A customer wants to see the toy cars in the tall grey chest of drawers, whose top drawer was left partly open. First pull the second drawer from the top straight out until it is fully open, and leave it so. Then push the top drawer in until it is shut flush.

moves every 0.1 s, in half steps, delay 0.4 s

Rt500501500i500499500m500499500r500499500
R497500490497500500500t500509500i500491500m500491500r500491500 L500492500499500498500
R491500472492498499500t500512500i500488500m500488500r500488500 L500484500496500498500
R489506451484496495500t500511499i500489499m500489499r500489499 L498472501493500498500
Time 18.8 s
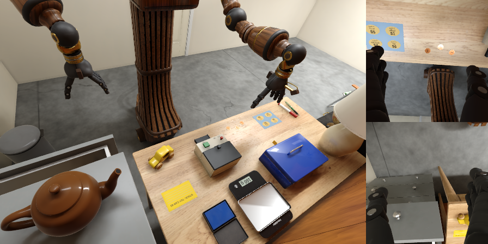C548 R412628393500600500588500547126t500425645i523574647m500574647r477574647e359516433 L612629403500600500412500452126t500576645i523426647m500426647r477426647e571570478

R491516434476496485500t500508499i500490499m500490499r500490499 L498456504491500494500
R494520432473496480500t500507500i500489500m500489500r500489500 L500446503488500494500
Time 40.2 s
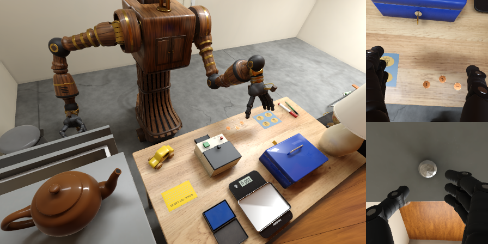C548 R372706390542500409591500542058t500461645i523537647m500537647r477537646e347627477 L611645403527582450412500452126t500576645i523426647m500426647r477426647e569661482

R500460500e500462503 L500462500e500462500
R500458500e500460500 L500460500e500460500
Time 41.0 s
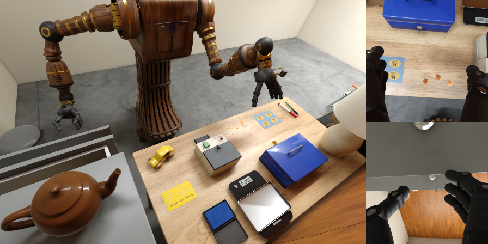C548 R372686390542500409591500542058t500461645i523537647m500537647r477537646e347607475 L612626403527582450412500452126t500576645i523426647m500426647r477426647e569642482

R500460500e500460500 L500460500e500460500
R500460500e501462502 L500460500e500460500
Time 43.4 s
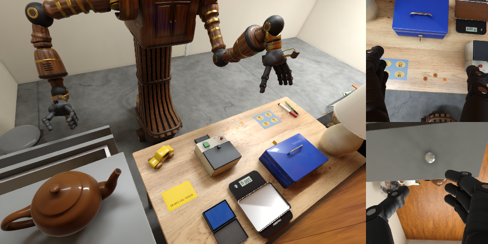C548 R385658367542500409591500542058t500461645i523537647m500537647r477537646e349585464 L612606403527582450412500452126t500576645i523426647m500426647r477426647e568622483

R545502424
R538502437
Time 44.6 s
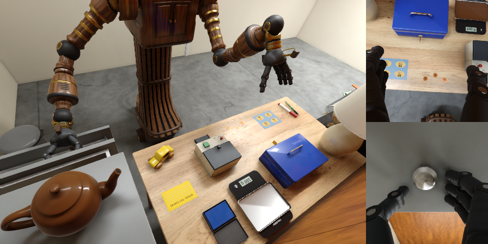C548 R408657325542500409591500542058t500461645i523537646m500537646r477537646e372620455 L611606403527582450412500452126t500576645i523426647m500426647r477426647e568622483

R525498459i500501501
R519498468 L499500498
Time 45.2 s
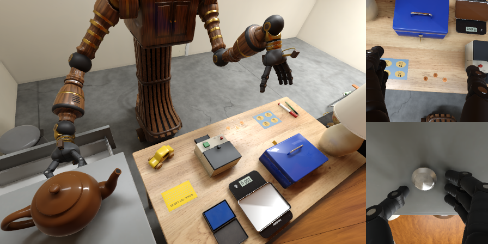C548 R417657309542500409591500542057t500461645i523537646m500536646r477537646e388627442 L612606403527582450412500452126t500576645i523426647m500426647r477426647e568622483

R500500500
R503500498i500499499 L501500502
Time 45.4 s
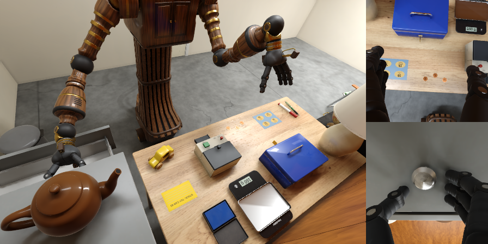C548 R418657306542500409591500542058t500461645i523537647m500537647r477537646e390627440 L612606403527582450412500452126t500576645i523426647m500426647r477426647e568622483

R504500495
R502498493
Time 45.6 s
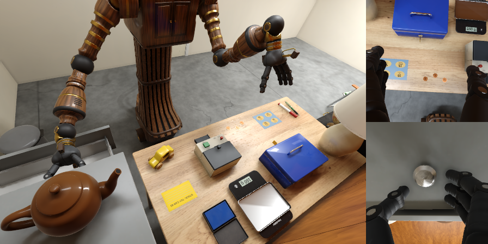C548 R418657306541500409591500541058t500461645i523538647m500537647r477537646e391627440 L612606403527582450412500452126t500576645i523426647m500426647r477426647e568622483

R504498492
R506500491
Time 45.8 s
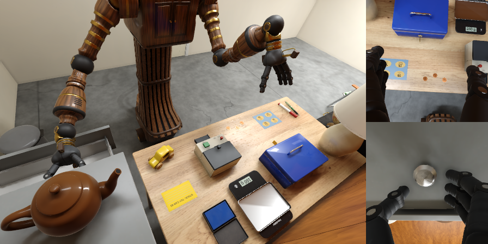C548 R418657306541500409591500541058t500461645i523538647m500537647r477537646e391627440 L611606403527582450412500452126t500576645i523426647m500426647r477426647e568622482

R506500491
R500500500
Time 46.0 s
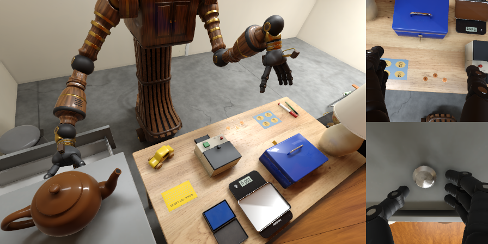C548 R418657306541500409591500541058t500461645i523537646m500537647r477537646e391627439 L612606403527582450412500452126t500576645i523426647m500426647r477426647e568622483

Ri500501501
hold
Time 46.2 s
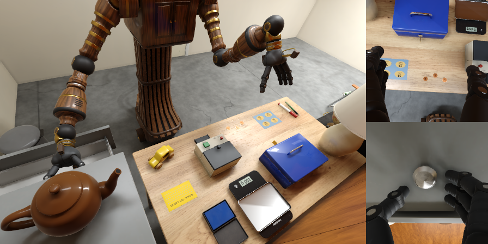C548 R419657305541500409591500541058t500461645i523537646m500537647r477537646e392627438 L612606403527582450412500452126t500576645i523426647m500426647r477426647e568622483

R500498500
hold
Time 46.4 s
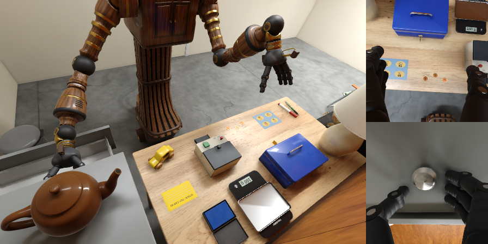C548 R419657304542500409591500542058t500461645i523537646m500537646r477537646e393627437 L612606404527582450412500452126t500576645i523426647m500426647r477426647e568622483

hold
R496498508t500497500i500503500m500502500r500503500
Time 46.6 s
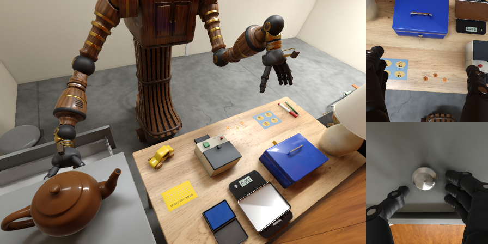C548 R419657304542500409591500542058t500461645i523537646m500537646r477537646e393627438 L612606403527582450412500452126t500576645i523426647m500426647r477426647e569622483

R490496517t500489500i500513500m500511500r500511500
R482494533t500481500i500519500m500519500r500519500
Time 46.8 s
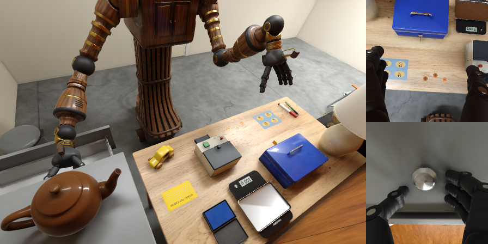C548 R419657304542500409591500542058t500461645i523537647m500537647r477537646e393627438 L612606403527582450412500452126t500576645i523426647m500426647r477426647e569622483

R470490550t500475500i500520500m500523500r500523500
R462488563t500472499i500525499m500524500r500524500 L498496504
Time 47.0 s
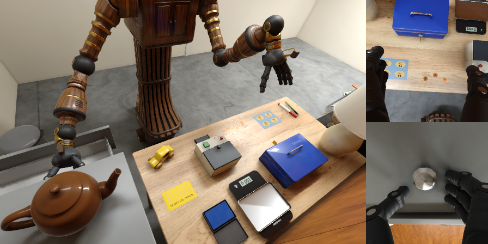C548 R419657304542500409591500542058t500461645i523537647m500537647r477537646e393627438 L612606403527582450412500452126t500576645i523426647m500426647r477426647e569622483

R463488570t500479499i500516500m500519499r500520499
R465490571r500512499
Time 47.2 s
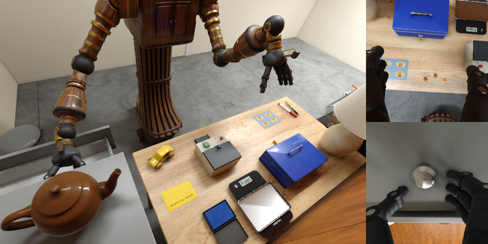C548 R418657306541500409591500541064t500459645i523541647m500540647r477540646e391627440 L612606403527582450412500452126t500576645i523426647m500426647r477426647e569622483

R464488569t500495500i500505500 L503500500
R465488563
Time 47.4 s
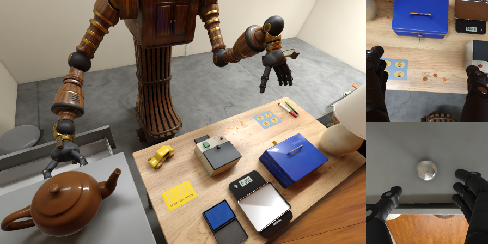C548 R414656312541500409591500541092t500445646i523555647m500555647r477554647e384626445 L611606403527582450412500453126t500576645i523426647m500426647r477426647e568622483

R469490555t500499500
R475492541
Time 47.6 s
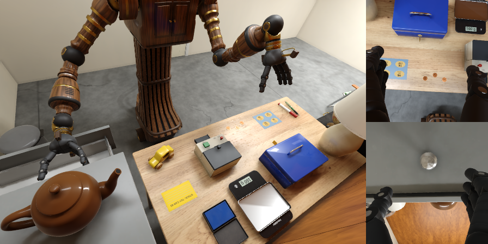C548 R410654320541500409591500541122t500430645i523569647m500570647r477569647e375622451 L611606403527582450412500452126t500576645i523426647m500426647r477426647e568622483

R482494526 L499500498
R490498513
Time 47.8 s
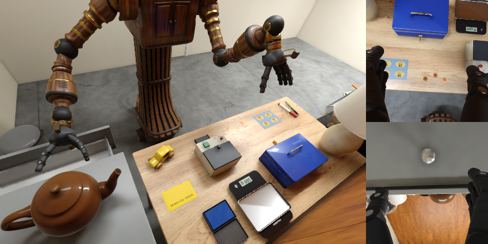C548 R407653327542501409591500542126t500425645i523572647m500573646r477574646e367616456 L612606403527582450412500452126t500576645i523426647m500426647r477426647e569622483

hold
R500498500
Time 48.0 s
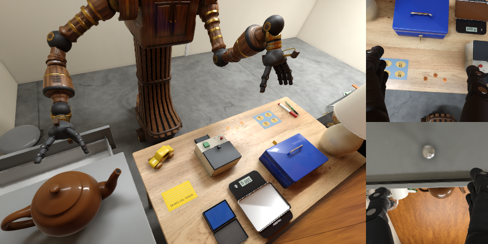C548 R403652334542500409591500542126t500425645i523574647m500574646r477574646e361609459 L612606404527582450412500452126t500576645i523426647m500426647r477426647e569622483

hold
hold
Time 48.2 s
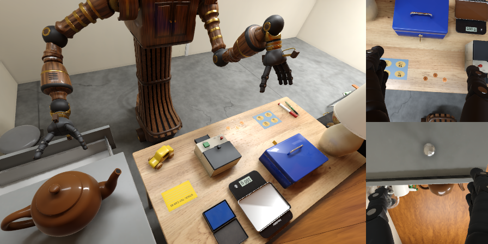C548 R401652337542500409591500542126t500424645i523574647m500574646r477574646e358605459 L612606403527582450412500452126t500576645i523426647m500426647r477426647e568622483

hold
hold
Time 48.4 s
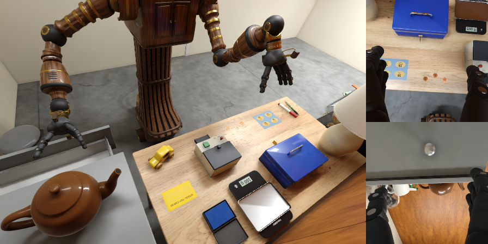C548 R401652337542500409591500542126t500424645i523574647m500574646r477574646e358605460 L612606403527582450412500452126t500576645i523426647m500426647r477426647e568622483

hold
hold
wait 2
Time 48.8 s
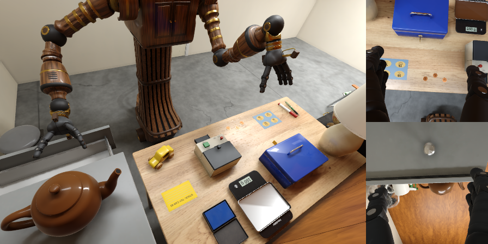C548 R401652337542500409591500542126t500424645i523574647m500574646r477574646e358605460 L611606403527582450412500452126t500576645i523426647m500426647r477426647e568622483

L501498502
R498500501 L499500498
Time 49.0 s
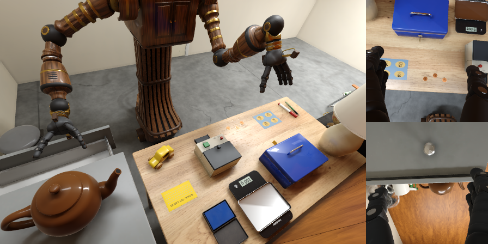C548 R401652337542500409591500542126t500424645i523574647m500574646r477574646e358605460 L611606403527582450412500452126t500576645i523426647m500426647r477426647e568622482

hold
hold
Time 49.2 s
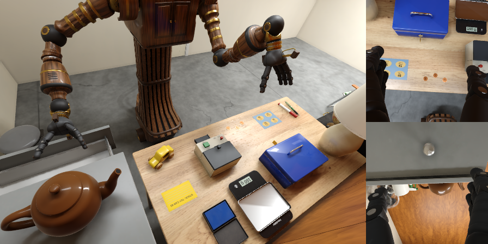C548 R401652337542500409591500542126t500424645i523574647m500574646r477574646e358605459 L612606404527582450412500452126t500576645i523426647m500426647r477426647e568622483

hold
hold
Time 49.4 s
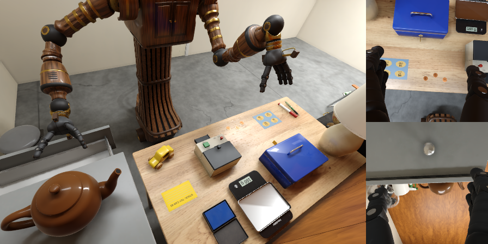C548 R401652337542500409591500542126t500424645i523574647m500574646r477574646e358605459 L612606404527582450412500452126t500576645i523426647m500426647r477426647e569622483

hold
hold
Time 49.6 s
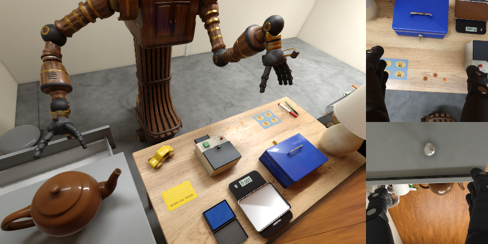C548 R401652337542500409591500542126t500424645i523574647m500574646r477574646e358605459 L611606403527582450412500452126t500576645i523426647m500426647r477426647e568622483

hold
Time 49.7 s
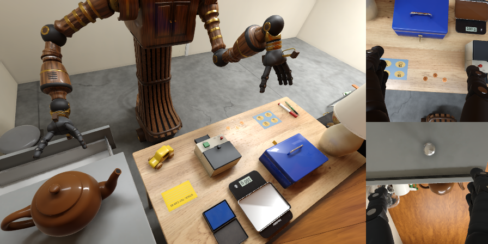C548 R401652337542500409591500542126t500424645i523574647m500574646r477574646e358605459 L611606403527582450412500452126t500576645i523426647m500426647r477426647e568622483

hold
hold
hold
hold
hold
hold
hold
hold
hold
hold
hold
hold
hold
hold
hold
hold
hold
hold
hold
hold
hold
R501498502 L501498504
hold
R503500498
hold
R502500499
hold
hold
hold
R497500502 L497500500
hold
hold
hold
hold
hold
hold
hold
hold
hold
hold
hold
hold
hold
hold
hold
L498498501
R498498501
hold
R500500500
hold
hold
hold
hold
L502500503
hold
hold
L500498500
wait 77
done
